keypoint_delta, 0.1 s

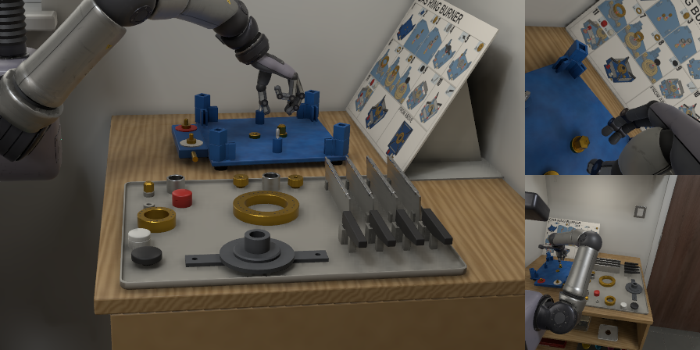R 38 469 1581, 0 100 0, 98 0 20, 28, tips 12 19 105, 20 60 105, 5 60 105, -8 34 56. Base. Camera 549, 1 36 93, 100 -2 0

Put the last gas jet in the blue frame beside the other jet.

R468487458503499480495499521t501499501i500500500m500501501r500500499
